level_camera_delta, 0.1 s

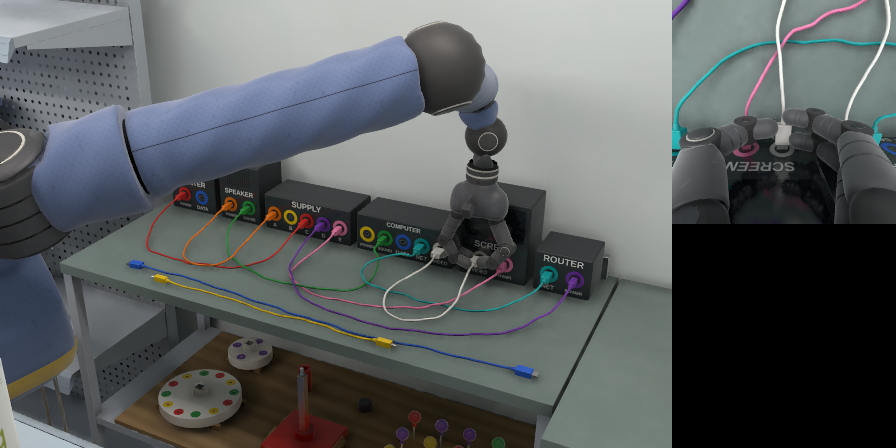R 255 779 1466, -5 100 -3, -86 -3 51, 8, tips 0 -19 159, 15 7 161, -15 17 159. Base. Camera 824, -1 42 91, 100 2 0

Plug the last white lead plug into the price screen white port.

R502505503500500500492t500523484i500480486m500481490 B500500500
